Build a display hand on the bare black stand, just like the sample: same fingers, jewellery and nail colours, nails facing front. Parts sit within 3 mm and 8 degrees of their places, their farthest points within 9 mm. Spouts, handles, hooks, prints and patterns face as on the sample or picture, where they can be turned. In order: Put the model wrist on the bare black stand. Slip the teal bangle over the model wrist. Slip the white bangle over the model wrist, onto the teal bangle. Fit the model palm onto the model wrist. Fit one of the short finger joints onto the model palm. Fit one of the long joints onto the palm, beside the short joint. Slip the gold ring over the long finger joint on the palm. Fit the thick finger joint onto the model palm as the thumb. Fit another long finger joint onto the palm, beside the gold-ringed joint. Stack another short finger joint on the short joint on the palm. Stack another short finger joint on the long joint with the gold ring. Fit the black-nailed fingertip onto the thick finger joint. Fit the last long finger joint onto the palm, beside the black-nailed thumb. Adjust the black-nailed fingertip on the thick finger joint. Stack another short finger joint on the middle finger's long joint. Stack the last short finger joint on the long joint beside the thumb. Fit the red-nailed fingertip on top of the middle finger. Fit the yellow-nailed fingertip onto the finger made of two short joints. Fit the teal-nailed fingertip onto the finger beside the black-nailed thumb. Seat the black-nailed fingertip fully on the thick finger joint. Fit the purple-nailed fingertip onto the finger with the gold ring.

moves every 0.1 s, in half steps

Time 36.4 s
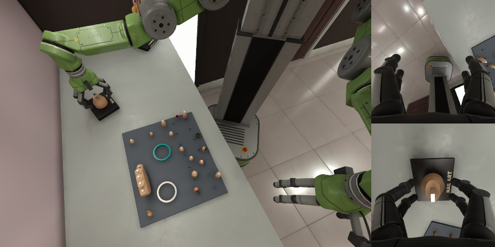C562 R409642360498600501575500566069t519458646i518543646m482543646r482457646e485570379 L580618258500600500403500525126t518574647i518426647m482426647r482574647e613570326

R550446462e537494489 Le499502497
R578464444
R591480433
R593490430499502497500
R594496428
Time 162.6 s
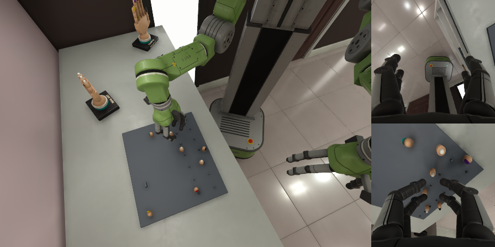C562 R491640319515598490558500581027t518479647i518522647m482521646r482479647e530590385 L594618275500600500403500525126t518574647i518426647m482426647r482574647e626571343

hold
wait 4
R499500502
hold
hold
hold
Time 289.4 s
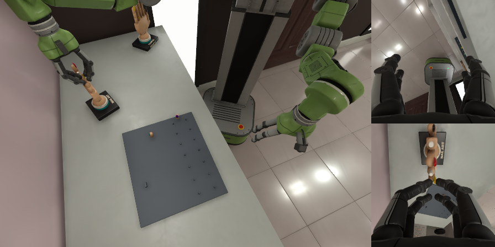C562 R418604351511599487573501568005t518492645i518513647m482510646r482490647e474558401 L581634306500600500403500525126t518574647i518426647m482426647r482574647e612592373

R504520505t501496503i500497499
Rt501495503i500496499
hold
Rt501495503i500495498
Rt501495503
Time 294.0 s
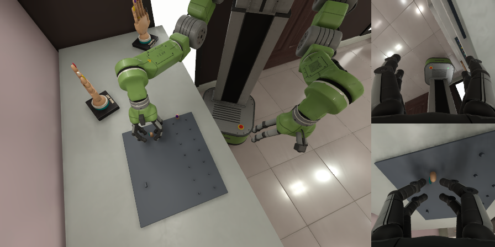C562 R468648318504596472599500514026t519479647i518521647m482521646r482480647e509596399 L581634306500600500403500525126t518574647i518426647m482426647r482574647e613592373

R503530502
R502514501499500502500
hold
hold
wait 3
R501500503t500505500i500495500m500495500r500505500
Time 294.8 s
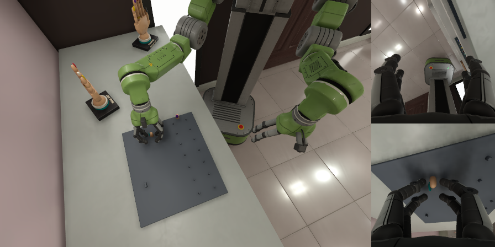C562 R468652318504596471599500514026t519479647i518521647m482521646r482480647e509597400 L581634306500600500403500525126t518574647i518426647m482426647r482574647e613592373

hold
R503500502t500505500i500495500r500505500
Rt500505500i500495500m500495500r500506500
R502498501t500505500i500495500m500495500r500505500
Rt500505500i500495500r500506500
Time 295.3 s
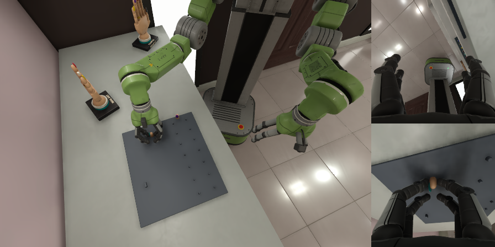C562 R468652318504596471599500514012t519486647i518515647m482514647r482487647e509597400 L581634306500600500403500525126t518574647i518426647m482426647r482574647e613592373

Rt500501500i500499500m500495500r500506500
R502496501i500500499m500495500r500506499
R502482504500504500500m500495500r500506499
R500466507500508500500m500495500r500504500
R499458521500520500500t500502499m500497500r500501500
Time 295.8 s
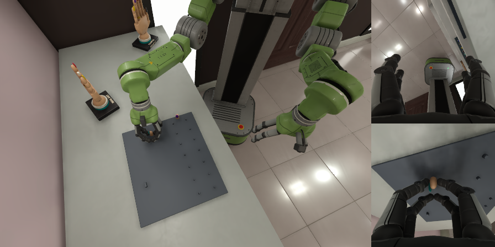C562 R468649318503596471599500511013t519487647i518515647m482508647r482494647e510597400 L581634306500600500403500525126t518574647i518426647m482426647r482574647e613592373

R496458535501534498500t500507497i500492497m500493496r500507496
R493460543501540498500t500512495i500484494m500486492r500514492
R491464546501540498500t500514494i500479491m500481490r500519490
R490468548501540498500
R489468547501540498500m500483491r500517491
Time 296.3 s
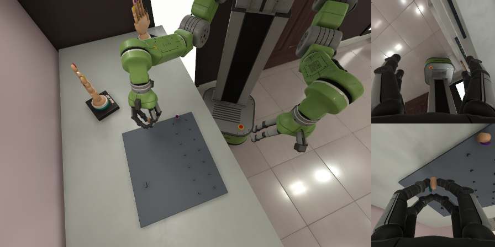C562 R466639329494596472597499477008t519489646i518513646m482506646r482496645e513600407 L581634306500600500403500525126t518574647i518426647m482426647r482574647e613592373

R487468546501540498500
R486468547499540497500
R484468546499538497500
R482468545499538497500
R482470545500540496500
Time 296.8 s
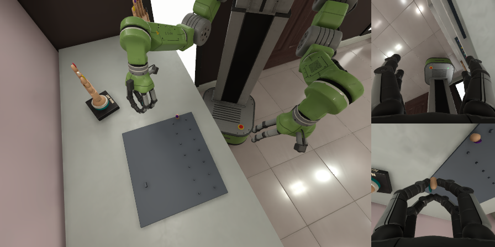C562 R461631341487596474583497445008t519489646i518513646m482506646r482496645e514602412 L581634306500600500403500525126t518574647i518426647m482426647r482574647e612592373

R481470544500540496500
R479470543500540496500
R477468542499538497500
R474468543499538497500
R474470540500540496500
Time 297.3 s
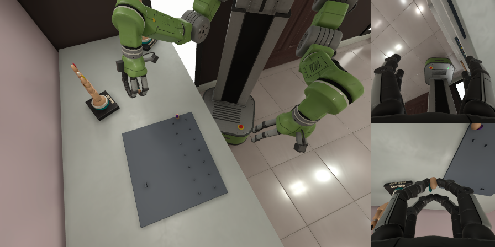C562 R455623352482596479558493419008t519489646i518513646m482506646r482496645e513601415 L581634306500600500403500525126t518574647i518426647m482426647r482574647e612592373

R472468539500540496500
R471468536500540496500
R470468535499540497500
R468468534499540497500
R466468533500538496500e480468498 Le499502497
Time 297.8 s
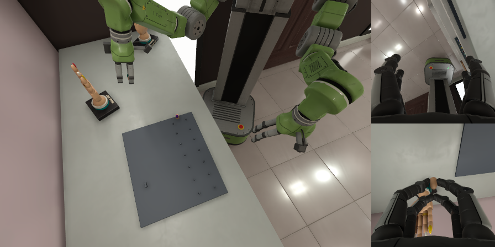C562 R447615362479597486524491403008t519489646i518513646m482506646r482496645e508596415 L581634306500600500403500525126t518574647i518426647m482426647r482574647e612592373

R464468532500538496500
R464470530501540498500
R462470529501540498500
R460468525501540498500
R459468522502538497500
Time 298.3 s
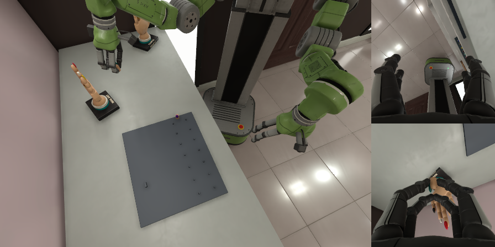C562 R436608369478597494488491401008t519489646i518513646m482506646r482496645e501588413 L581634306500600500403500525126t518574647i518426647m482426647r482574647e612592373

R458470519504538498500
R458470519503540499500
R456470516503540499500
R455470513503538499500
R454470510504538500500
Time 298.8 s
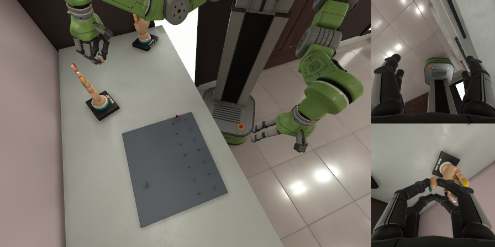C562 R424600374480598504454495411008t519489646i518513646m482506646r482496645e491577409 L581634306500600500403500525126t518574647i518426647m482426647r482574647e612592373

R455472508504540500500
R454472503505540503500
R453474500505538503500
R453474497505538503500
R454476496506538501500
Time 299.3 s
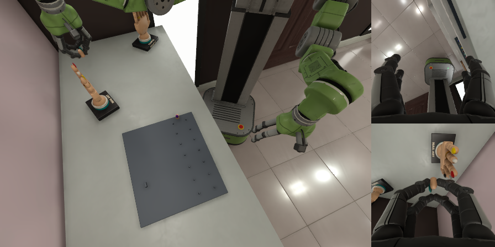C562 R410594374484597516425499434008t519489646i518513646m482506646r482496645e479565403 L581634306500600500403500525126t518574647i518426647m482426647r482574647e613592373

R456480488508538502500
R463484480507534504500
R478492478504526505500
R493500480504518505500
R503506488502510504500
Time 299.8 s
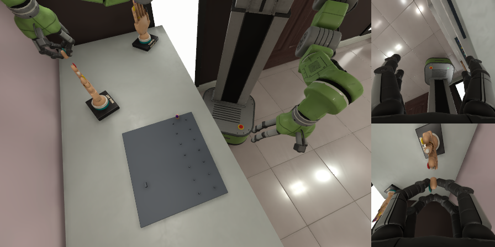C562 R402592370488596526410501457008t519489646i518513646m482506646r482496645e471553396 L580634306500600500403500525126t518574647i518426647m482426647r482574647e613592373

R507508497
hold
hold
hold
hold
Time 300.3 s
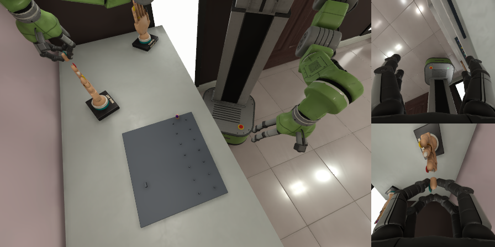C562 R402593369488596527409500458008t519489646i518513646m482506646r482496645e471554395 L581634306500600500403500525126t518574647i518426647m482426647r482574647e613592373

hold
hold
hold
R507496504
hold
hold
R505498503
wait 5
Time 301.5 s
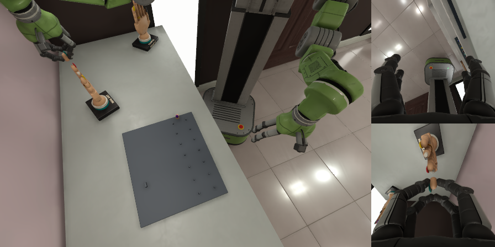C562 R402593369488596527409500458008t519489646i518513646m482506646r482496645e471554395 L581634306500600500403500525126t518574647i518426647m482426647r482574647e613592373

R505508503500502500500
R505520503500504500500
R505526503500504500500
R505526503500504500500
R505524503
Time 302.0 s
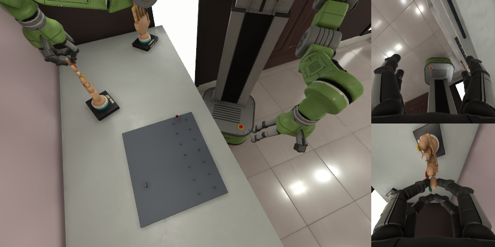C562 R402599369489596527408500461008t519489646i518513646m482506646r482496645e471557395 L581634306500600500403500525126t518574647i518426647m482426647r482574647e613592373

R505518503
R505512503
R505510503
hold
R504504505
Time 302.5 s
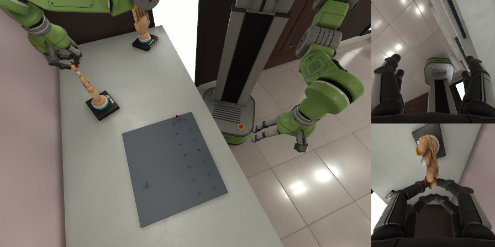C562 R403602369489596527408500461008t519489646i518513646m482506646r482496645e472558396 L581634306500600500403500525126t518574647i518426647m482426647r482574647e613592373

hold
hold
R504500505493500496500
R503500507484502493500
R501502510474502489500
